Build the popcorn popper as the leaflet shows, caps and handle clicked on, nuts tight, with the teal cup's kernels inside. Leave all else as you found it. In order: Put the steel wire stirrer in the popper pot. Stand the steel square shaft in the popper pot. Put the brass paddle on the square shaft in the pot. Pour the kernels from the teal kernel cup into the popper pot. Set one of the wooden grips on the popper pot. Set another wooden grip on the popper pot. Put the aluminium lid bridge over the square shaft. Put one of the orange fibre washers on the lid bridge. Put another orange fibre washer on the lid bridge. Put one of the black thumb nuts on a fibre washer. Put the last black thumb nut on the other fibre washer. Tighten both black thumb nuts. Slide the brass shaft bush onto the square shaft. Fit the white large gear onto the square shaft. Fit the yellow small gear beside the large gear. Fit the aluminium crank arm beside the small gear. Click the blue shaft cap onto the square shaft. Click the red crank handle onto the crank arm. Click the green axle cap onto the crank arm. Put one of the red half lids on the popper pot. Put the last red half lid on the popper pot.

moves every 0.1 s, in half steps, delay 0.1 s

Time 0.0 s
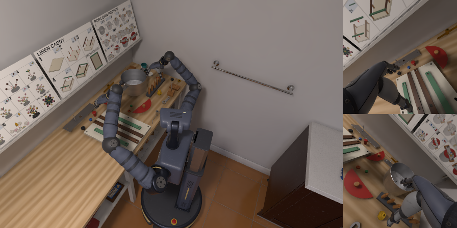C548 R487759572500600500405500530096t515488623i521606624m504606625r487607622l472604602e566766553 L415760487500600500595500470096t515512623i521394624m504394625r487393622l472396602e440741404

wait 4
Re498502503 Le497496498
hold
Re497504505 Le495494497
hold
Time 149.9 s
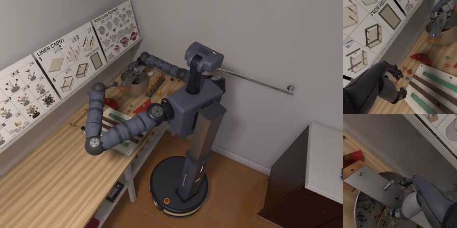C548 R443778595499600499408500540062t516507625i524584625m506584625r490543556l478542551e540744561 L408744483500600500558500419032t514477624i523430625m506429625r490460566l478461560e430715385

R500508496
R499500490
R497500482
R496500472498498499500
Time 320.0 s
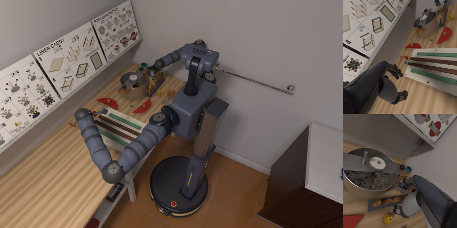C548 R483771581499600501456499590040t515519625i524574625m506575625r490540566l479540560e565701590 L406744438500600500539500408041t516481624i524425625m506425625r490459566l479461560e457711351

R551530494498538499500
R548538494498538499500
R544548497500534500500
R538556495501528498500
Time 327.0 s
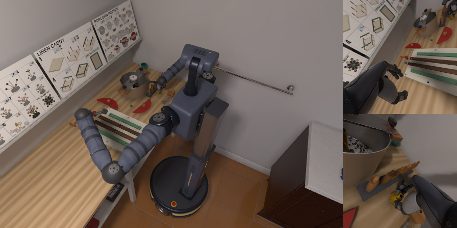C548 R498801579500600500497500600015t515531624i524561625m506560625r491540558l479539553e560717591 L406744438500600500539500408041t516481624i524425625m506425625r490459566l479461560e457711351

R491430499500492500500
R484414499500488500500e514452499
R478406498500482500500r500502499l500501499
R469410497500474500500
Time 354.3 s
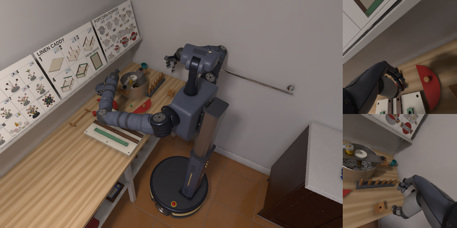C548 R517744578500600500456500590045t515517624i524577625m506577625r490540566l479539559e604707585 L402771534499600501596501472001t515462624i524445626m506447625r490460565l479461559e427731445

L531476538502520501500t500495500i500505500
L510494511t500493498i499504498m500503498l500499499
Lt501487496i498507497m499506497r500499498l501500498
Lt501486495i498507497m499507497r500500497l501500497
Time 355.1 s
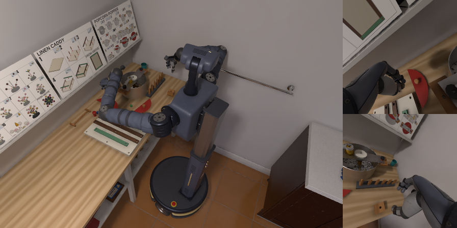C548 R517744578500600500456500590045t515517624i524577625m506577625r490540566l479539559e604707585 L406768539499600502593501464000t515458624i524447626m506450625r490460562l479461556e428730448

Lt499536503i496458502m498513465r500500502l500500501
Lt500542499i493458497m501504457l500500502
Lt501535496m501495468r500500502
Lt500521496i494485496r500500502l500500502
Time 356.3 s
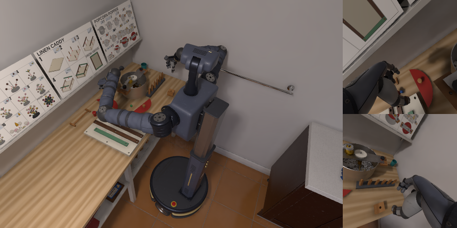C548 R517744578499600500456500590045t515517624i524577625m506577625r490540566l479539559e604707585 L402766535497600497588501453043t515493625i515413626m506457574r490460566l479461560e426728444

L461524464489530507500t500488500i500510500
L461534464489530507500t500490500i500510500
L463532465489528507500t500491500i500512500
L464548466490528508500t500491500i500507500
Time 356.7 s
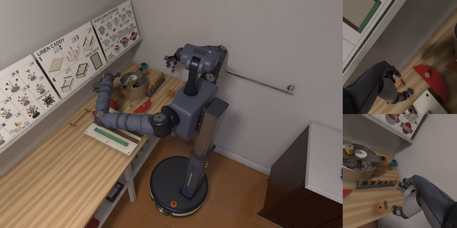C548 R517744578500600500456500590045t515517624i524577625m506577625r490540566l479539559e604707585 L393772527490599490576501435023t515479625i515427626m506457574r490460566l479461560e424730436

L464570466490528508500t500497500i500507500e498520461
L464578466490526508500t500497500e499520467
L468570468493524507500t500496499i500507499
L475558475496520507500t500498500i500501500
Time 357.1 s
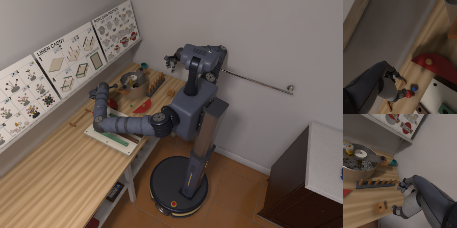C548 R517744578500600500456500590045t515517624i524577625m506577625r490540566l479539559e604707585 L385787520482597486562500422013t515474624i515434626m506457574r490460566l479461560e424734429

L484548483497514505500i500499500
L491536492
L498524496
L500512500
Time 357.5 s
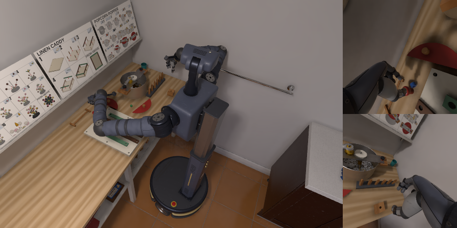C548 R517744578500600500456500590045t515517624i524577625m506577625r490540566l479539559e604707585 L383795518479597485557500418013t515473625i515433626m506457574r490460566l479461560e425737427

hold
hold
L500498500500502500500
hold
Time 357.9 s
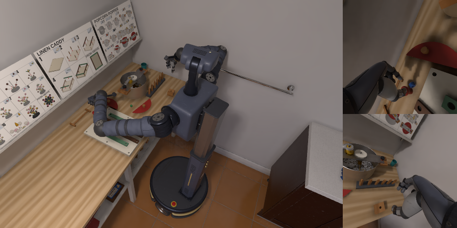C548 R517744578500600500456500590045t515517624i524577625m506577625r490540566l479539559e604707585 L383796518479597486557500418013t515473625i515433626m506457574r490460566l479461560e425738427

hold
L500502500500498493500
L497506501501496484500
L494512501501494475500
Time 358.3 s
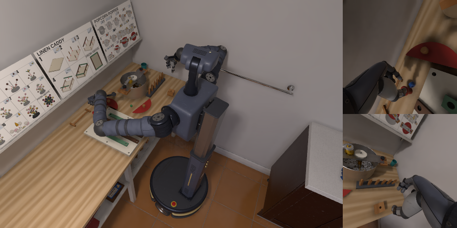C548 R517744578500600500456500590045t515517624i524577625m506577625r490540566l479539559e604707585 L383796518482597485557498418013t515473625i515433626m506457574r490460566l479461560e425738427

L494516501500494469500
L497524501501494468500
L497530501502494471500
L498536499502496482500
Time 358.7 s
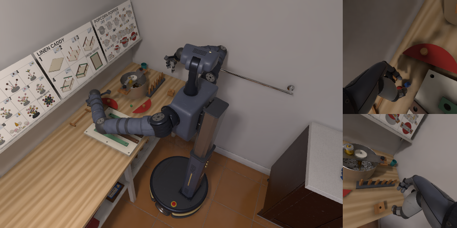C548 R517744578500600500456500590045t515517624i524577625m506577625r490540566l479539559e604707585 L383801518507599486559484421013t515473625i515433626m506457574r490460566l479461560e426739433

L500536500
L500528500
L500518500500500500500
L500510500
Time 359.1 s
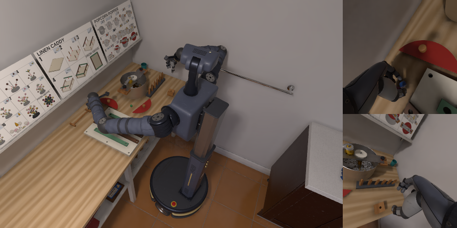C548 R517744578500600500456500590045t515517624i524577625m506577625r490540566l479539559e604707585 L383808518510598486559483421013t515473625i515433626m506457574r490460566l479461560e428742435

hold
hold
Lt500495500i500505500
Lt500494500i500506500
Lt500494500i500507500
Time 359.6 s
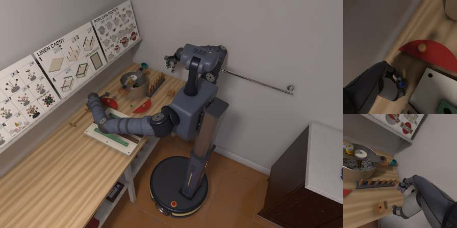C548 R517744578500600500456500590045t515517624i524577625m506577625r490540566l479539559e604707585 L383808518510598486559483421008t515470625i516437626m506457574r490460566l479461560e428742435

Lt500495500i500506500
Lt500495500i501507500
Lt500498499i500503499
Lt500495498i501506498
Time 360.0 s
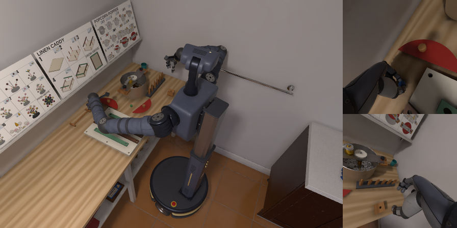C548 R517744578500600500456500590045t515517624i524577625m506577625r490540566l479539559e604707585 L383808518510598486559483421002t515467625i516442627m506457574r490460566l479461560e428742435

Lt501490496i502510496m500500497r500500497l500500497
Lt501488496i502511496l501500497
Lt501489497m500500497r500500497
Lm500500497r500500497l501499497
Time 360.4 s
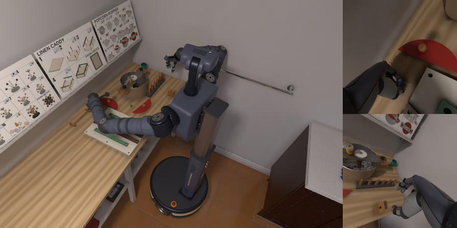C548 R517744578500600500456500590045t515517624i524577625m506577625r490540566l479539559e604707585 L383808518510598486559483421001t515465624i516443626m506456571r490460563l479461557e428742435

Lm500500497
Lm500500497r500500497l500500498
L500496500m500500497r500500497l500500498
L500484500
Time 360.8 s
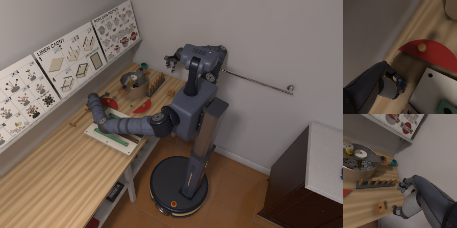C548 R517744578500600500456500590045t515517624i524577625m506577625r490540566l479539559e604707585 L383808518510598486559483421001t515465624i516443626m506456567r491460559l479460554e428742435

L500470500m500500497r500499498l500499498
L500454500e491476492
L504446500502500501500m500500497e489470484
L518458504507498507500m500499498r499499499l500499499
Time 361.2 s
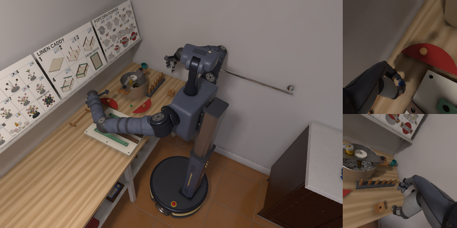C548 R517744578500600500456500590045t515517624i524577625m506577625r490540566l479539559e604707585 L383799518510599487559483421001t515465624i516443626m506456564r491459557l479459552e426738433

L536478510516498512500
L553490514523498516500
L561494516526498518500r500498499
L567496518527498521500
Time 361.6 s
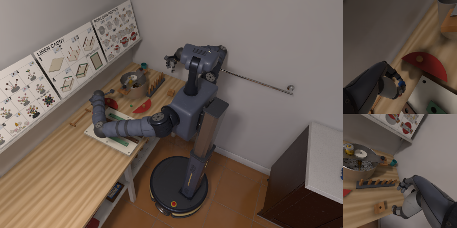C548 R517744578500600500456500590045t515517624i524577625m506577625r490540566l479539559e604707585 L391796521500600499561499421001t515465624i516443626m506455563r490459557l478458551e425739426

L567498518527496521500
L567500520528496520500
L566502519529496522500
L567506520529498522500
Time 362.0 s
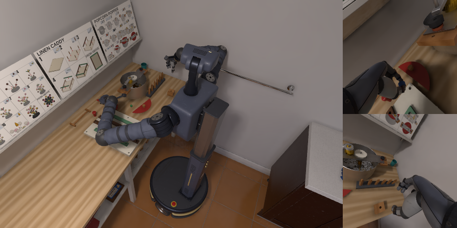C548 R517744578500600500456500590045t515517624i524577625m506577625r490540566l479539559e604707585 L406795526482596522561528426001t515465624i516443626m506455563r490457556l478458551e429749417

L567510520529498522500
L563514520526496523500e537564501
L559518518524496522500e541562506
L552522518522496518500e542560507
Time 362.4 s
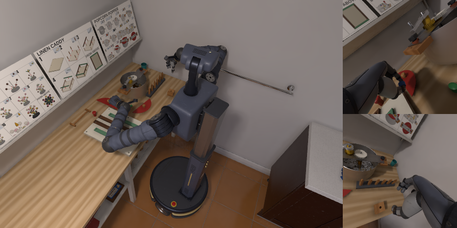C548 R517744578500600500456500590045t515517624i524577625m506577625r490540566l479539559e604707585 L420797531467586539556551435001t515465624i516443626m506455563r490457556l478458551e437763416

L545526514520498517500e542554507
L538530511515498514500
L530530509512498512500
L516526505
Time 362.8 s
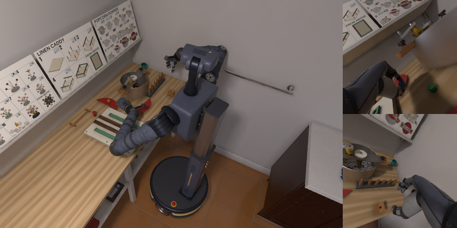C548 R517744578500600500456500590045t515517624i524577625m506577625r490540566l479539559e604707585 L428803534457577548551564443001t515465624i516443626m506455563r490457556l478458551e445772417

L508520502502500504500
L502510501502500501500t502490497
hold
hold
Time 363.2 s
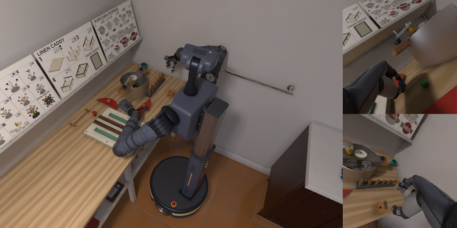C548 R517744578500600500456500590045t515517624i524577625m506577625r490540566l479539559e604707585 L429805534456575549550566444001t516465624i516443626m506455563r490457556l478458551e447774418

L498506499
L498512499
L500512500
L500508500
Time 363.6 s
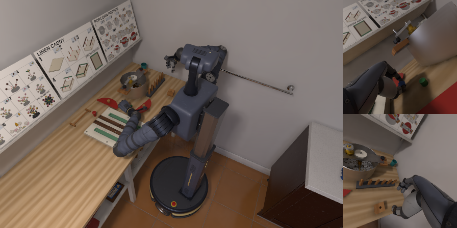C548 R517744578500600500456500590045t515517624i524577625m506577625r490540566l479539559e604707585 L428807534456575549550566444001t516465624i516443626m506455563r490457556l478458551e447775418

hold
hold
Lt501493498i501508497
L500500500t500498499i500503499
Lt500501500i500499500
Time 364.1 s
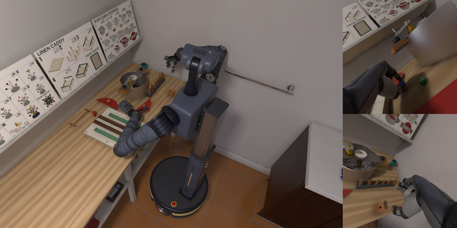C548 R517744578500600500456500590045t515517624i524577625m506577625r490540566l479539559e604707585 L428807534456575549550566444001t516465624i516442626m506455563r490457556l478458551e448775418

Lt500502500i500498500
L502500497t500503500i500498500
L504500493
L509500489
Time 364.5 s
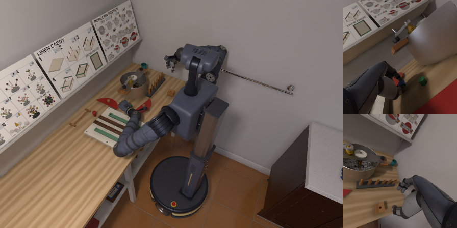C548 R517744578500600500456500590045t515517624i524577625m506577625r490540566l479539559e604707585 L429807534456575549550566444004t516466624i516440626m506455563r490457556l478458551e448775418

L512500488t500503501
L513500487t500503501
L511500486t500504501
L511500486e497496489
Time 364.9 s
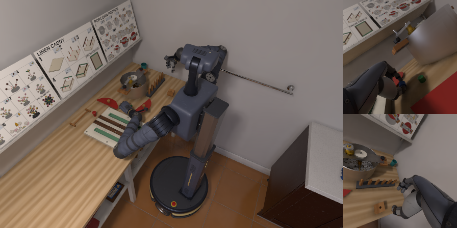C548 R517744578500600500456500590045t515517624i524577625m506577625r490540566l479539559e604707585 L431807532456575549550566444005t516467624i516439626m506455563r490457556l478458551e448776415

L511500486
L508500491t500504501
hold
hold
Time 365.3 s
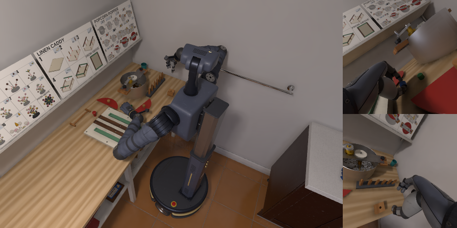C548 R517744578499600500456500590045t515517624i524577625m506577625r490540566l479539559e604707585 L433807529456575549550566444006t516468624i516439626m506455563r490457556l478458551e448775413

hold
L500500500491500492500t500506501i500498500
L501498498482500484500t500508500i500496499m500500501r500500501l500500501
L501496498480502483500t499511500i499495499m500502504r500502504l500500503
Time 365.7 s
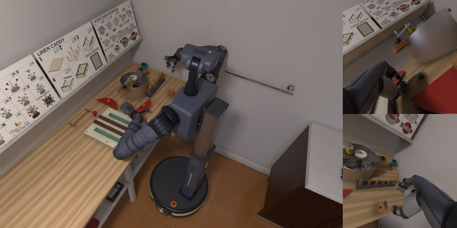C548 R517744578500600500456500590045t515517624i524577625m506577625r490540566l479539559e604707585 L433807529458578547552563442006t516468624i516438626m506455563r490457556l478458551e447775413

L501498498482502484500t499510501i499496500m500503505r500501503l500501503
L502500497483500485500t499512501i499496501m500501506r500502506l501502505
L502500497484500488500t499514500i500495500m500500505l501502504
L505500496487500490500t499514500r500501505l500500503
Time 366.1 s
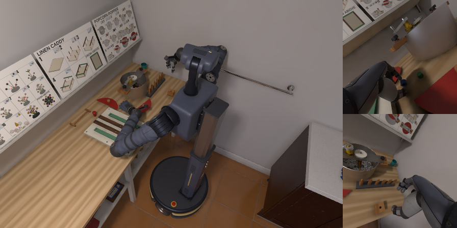C548 R517744578500600500456500590045t515517624i524577625m506577625r490540566l479539559e604707585 L434807528468588536558548434014t515474624i515432626m506458568r490459560l478460555e443771416

L505500496489500491500m500500502r500500502l500500502
L506502494t500509501m500500502r500500502
L505500491t500507501
L506500490t500505501m500499502l500500501
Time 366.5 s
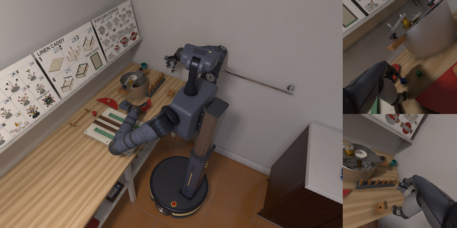C548 R517744578500600500456500590045t515517624i524577625m506577625r490540566l479539559e604707585 L435806527474592529560539431025t515483624i515428625m506458572r490460565l479460559e442769417

L508502491t500503501e497496493
L508502491t500501501
L507502493
L503500495t500501500
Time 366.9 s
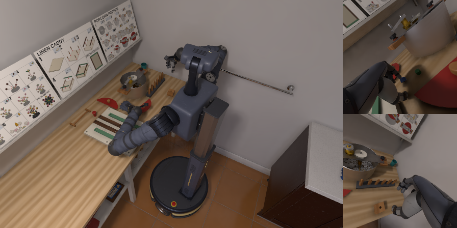C548 R517744578499600500456500590045t515517624i524577625m506577625r490540566l479539559e604707585 L437806525474592529560539431025t515482625i515428625m506457574r490460566l478460559e441768415

L502500497t500501500
hold
Lt500499500
hold
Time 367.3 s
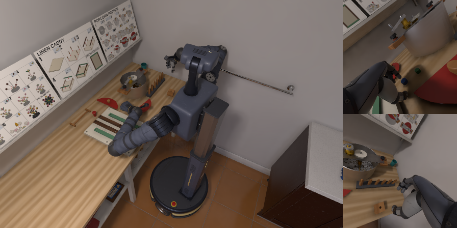C548 R517744578500600500456500590045t515517624i524577625m506577625r490540566l479539559e604707585 L437806524474592529560539431024t515481625i515428625m506457574r490460566l478460559e441768415

Lt500499500
L499500502t500498500
L501500503
Lt500498500
Lt500498500
Lt500498500
hold
L500492500
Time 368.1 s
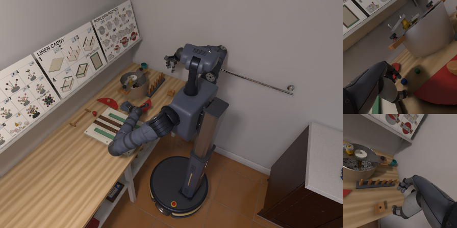C548 R517744578500600500456500590045t515517624i524577625m506577625r490540566l479539559e604707585 L437806525474592529560540431021t515478625i515428625m506457574r490460566l478460559e442769415

L500478500
L502462497498498496500
L509450494491496492500
L516440489485492486500
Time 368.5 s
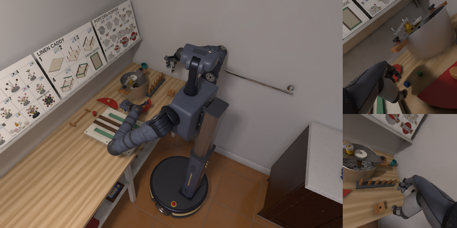C548 R517744578500600500456500590045t515517624i524577625m506577625r490540566l479539559e604707585 L438799524476593527563536431020t515478625i515428625m506457574r490460566l478460559e440766417

L523432486481490481500e479472539
L526434485479490480500e478470543
L524442484479490480500
L522460483479490480500
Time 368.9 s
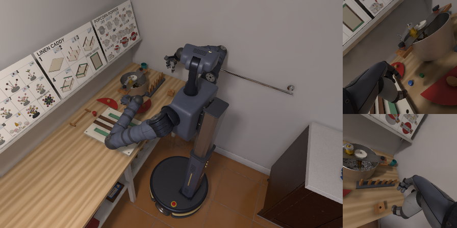C548 R517744578500600500456500590045t515517624i524577625m506577625r490540566l479539559e604707585 L443786520488598512571517432020t515478625i515429625m506457574r490460566l478460559e436761425

L522482483479490480500
L521500485482490480500
L518510485484490481500
L517514487485492482500
